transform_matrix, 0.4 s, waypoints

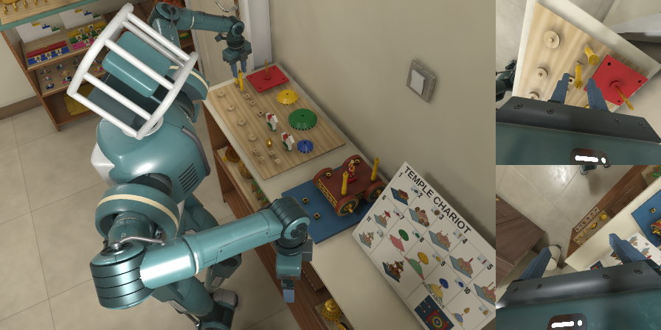R 392 -277 345, 0 0 -100, 0 100 0, 110. L 132 703 113, -1 0 -100, 67 74 0, 34. Base. Camera 432 -731 1238, -14 64 -76, 99 11 -9
right matrix: -1.000 0.000 0.000 0.392 0.000 1.000 0.001 -0.277 0.000 0.001 -1.000 0.345; gripper: 0.110
left matrix: -0.738 0.674 -0.007 0.132 0.674 0.738 0.005 0.703 0.008 -0.001 -1.000 0.113; gripper: 0.034
base: 0.000 0.000 0.000

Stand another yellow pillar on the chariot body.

left matrix: -0.744 0.669 -0.006 0.132 0.669 0.744 0.005 0.703 0.008 0.000 -1.000 0.099
